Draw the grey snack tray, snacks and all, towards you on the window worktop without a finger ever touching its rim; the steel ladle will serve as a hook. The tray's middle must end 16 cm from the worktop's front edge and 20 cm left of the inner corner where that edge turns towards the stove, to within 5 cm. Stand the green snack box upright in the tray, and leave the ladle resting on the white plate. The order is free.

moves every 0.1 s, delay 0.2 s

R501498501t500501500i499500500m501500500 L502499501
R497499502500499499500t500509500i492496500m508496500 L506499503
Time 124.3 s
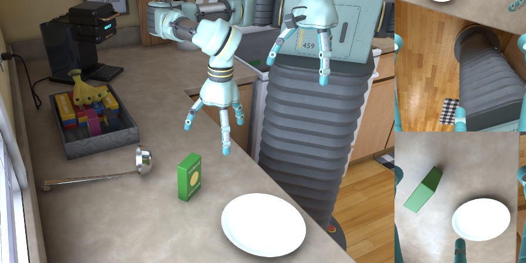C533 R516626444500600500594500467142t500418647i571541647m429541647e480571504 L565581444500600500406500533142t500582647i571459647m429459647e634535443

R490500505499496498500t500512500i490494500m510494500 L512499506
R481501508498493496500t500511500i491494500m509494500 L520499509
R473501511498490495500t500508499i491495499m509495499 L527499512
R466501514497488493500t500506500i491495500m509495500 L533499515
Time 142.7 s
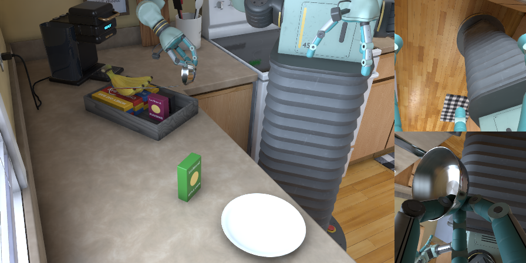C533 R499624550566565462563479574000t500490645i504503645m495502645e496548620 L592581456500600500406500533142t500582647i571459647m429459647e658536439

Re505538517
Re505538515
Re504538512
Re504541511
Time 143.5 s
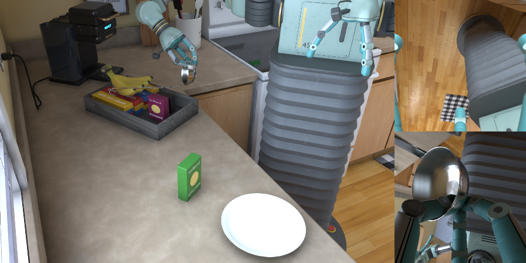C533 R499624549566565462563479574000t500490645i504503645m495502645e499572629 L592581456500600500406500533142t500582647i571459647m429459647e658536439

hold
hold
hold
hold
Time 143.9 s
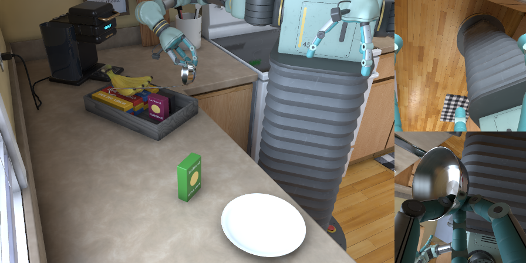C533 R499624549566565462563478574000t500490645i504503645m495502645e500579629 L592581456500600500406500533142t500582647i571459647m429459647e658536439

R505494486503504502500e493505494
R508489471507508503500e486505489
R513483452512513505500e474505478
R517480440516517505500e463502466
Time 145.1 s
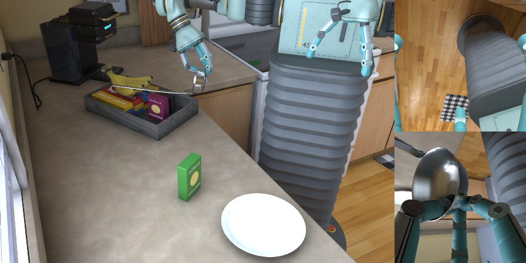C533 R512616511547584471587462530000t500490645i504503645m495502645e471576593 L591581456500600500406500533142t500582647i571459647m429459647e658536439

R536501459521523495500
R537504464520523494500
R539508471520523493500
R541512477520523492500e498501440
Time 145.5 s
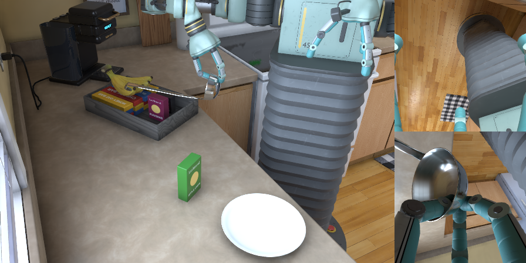C533 R522616496544587480589455500000t500490645i504503645m495502645e464575567 L592581456500600500406500533142t500582647i571459647m429459647e658536439

R545516485519522491500e499504449
R547519492518521490500e502507455
R544518498515518491500
R536516501512514493500
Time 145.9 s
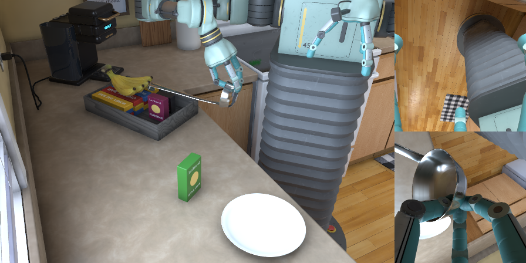C533 R535620489548587487582451469000t500490645i504503645m495502645e464576550 L592581456500600500406500533142t500582647i571459647m429459647e658536439

R524510502508509496500
hold
R506501502502502499500
hold
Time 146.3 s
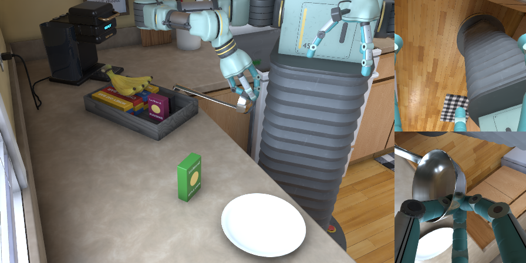C533 R545625489552585491572450452000t500490645i505502645m495502645e465579543 L592581456500600500406500533142t500582647i571459647m429459647e658536439

hold
hold
R504508501505502500500
R506519503509504499500
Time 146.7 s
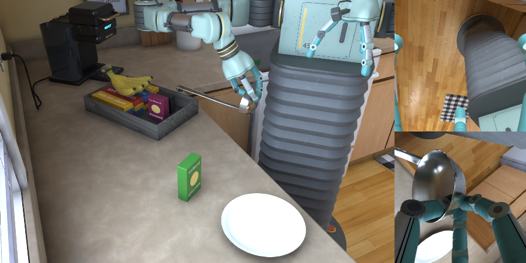C533 R546625489553584491571450451000t500490645i505502645m495502645e465579543 L591581456500600500406500533142t500582647i571459647m429459647e658536439

R507531503511505498500
R507537503509504498500
R505540503506503499500
R505539501
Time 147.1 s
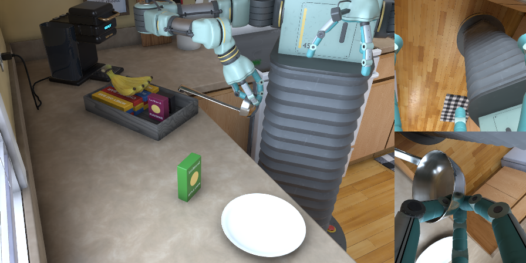C533 R547631490554584496569453444000t500490645i505502645m495502645e465583541 L592581456500600500406500533142t500582647i571459647m429459647e658536439

R511531494501499501500
R520521485500496501500
R529511476499494501500e514509451
R535504471499494501500
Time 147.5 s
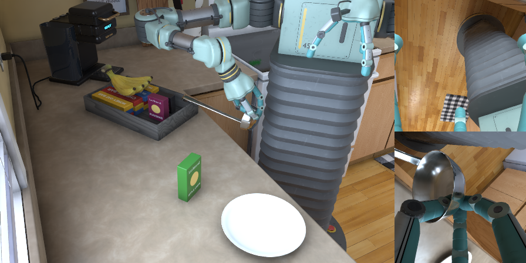C533 R549643490555584498567455442000t500490645i505502645m495502645e466588537 L591581456500600500406500533142t500582647i571459647m429459647e658536439

R538499468498494502500m531483470
R539498467498494502500
R540497468498495502500
R539497468497496501500
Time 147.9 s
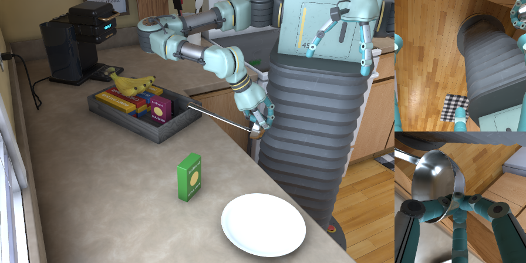C533 R558645481554584501572455446000t500489645i505502645m495502645e472590520 L591581456500600500406500533142t500582647i571459647m429459647e658536439

R537497471497497501500
R532497474497497501500
R523497482
hold
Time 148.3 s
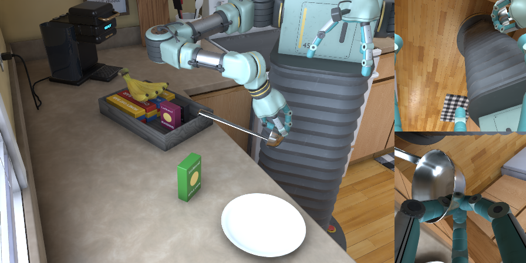C533 R569646472552585502575455451000t500489645i505502645m495502645e480592506 L592581456500600500406500533142t500582647i571459647m429459647e658536439

hold
hold
hold
hold
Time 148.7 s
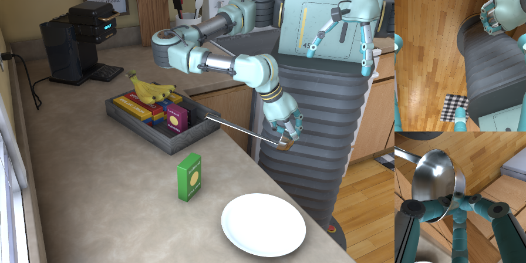C533 R573646469552586502576455452000t500489645i505502645m495502645e483592503 L592581456500600500406500533142t500582647i571459647m429459647e658536439

R498484502
R493470504e492479506
R491451500499501501500
R491443491499503502500
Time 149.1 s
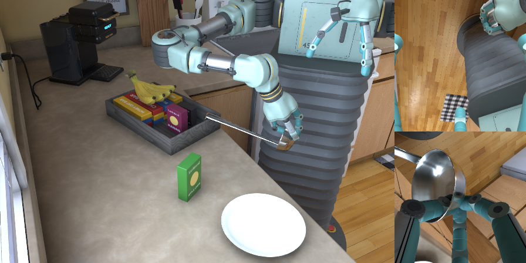C533 R573644469552585502576455452000t500490645i505502645m495502645e482590503 L591581456500600500406500533142t500582647i571459647m429459647e658536439

R490451472497506503500
R488466453495509504500
R487482438493512505500
R486491430492513505500
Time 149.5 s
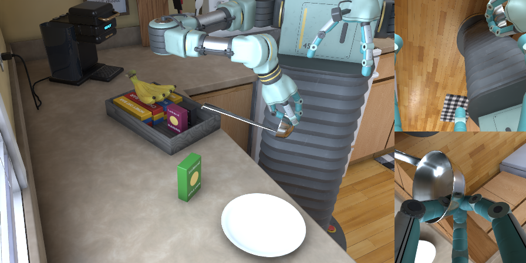C533 R570629464550586498575455451000t500490645i505502645m495502645e481580503 L592581456500600500406500533142t500582647i571459647m429459647e658536439

R486496427492514506500
R486498427492514506500
R486501428491514507500e523495474
R486504428491515507500e525496474
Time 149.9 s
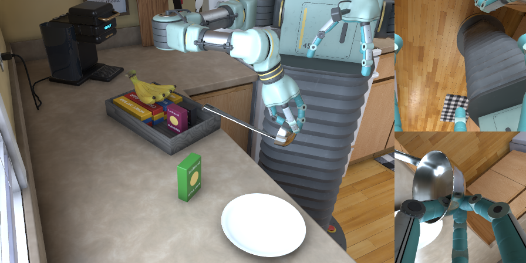C533 R565627443545588485570455444000t500490645i505502645m495502645e486577496 L592581456500600500406500533142t500582647i571459647m429459647e658536439

R486509429491515507500e527499473
R486513429492515507500
R486518430492515507500
R486521431492515508500
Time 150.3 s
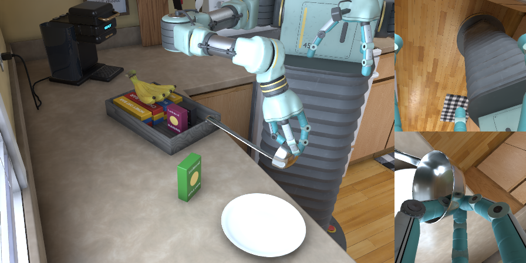C533 R561628420536589471564454438000t500490645i505502645m495502645e494577489 L592581456500600500406500533142t500582647i571459647m429459647e658536439

R487525433493514508500
R488525437493514508500
R490522447494512507500
R492518459495509506500
